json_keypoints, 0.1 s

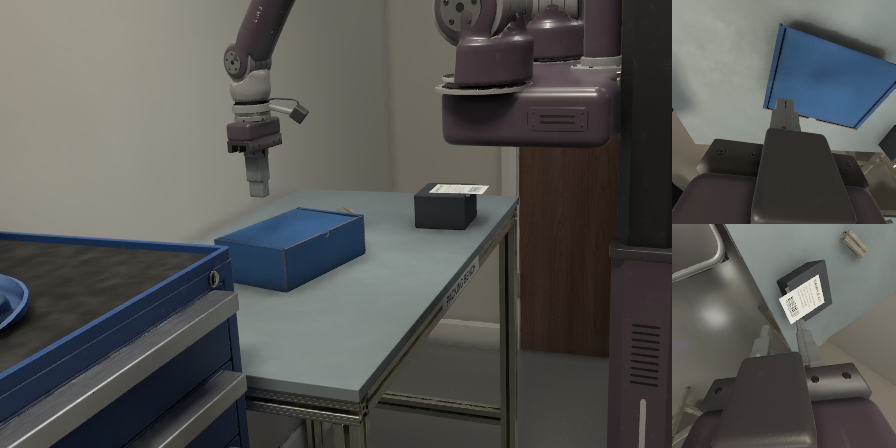R 192 -353 987, 40 -2 -92, 91 -13 40, 35. L 502 86 952, -1 0 -100, -5 -100 0, 0. Base. Camera -290 1282 1266, 46 -85 -26, -89 -46 -6
{"right": {"points": [143.7, -350.5, 1096.9, 166.6, -349.2, 976.0, 216.6, -356.5, 997.9]}, "left": {"points": [503.3, 85.2, 1071.7, 501.9, 75.7, 951.7, 502.9, 95.7, 951.7]}, "base": [0.0, 0.0, 0.000]}

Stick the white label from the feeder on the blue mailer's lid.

{"right": {"points": [110.2, -377.5, 1089.9, 139.7, -382.1, 970.5, 188.8, -381.1, 995.2]}, "left": {"points": [503.8, 86.3, 1071.3, 502.4, 74.1, 951.3, 503.7, 99.1, 951.3]}, "base": [-0.1, 0.0, 0.000]}
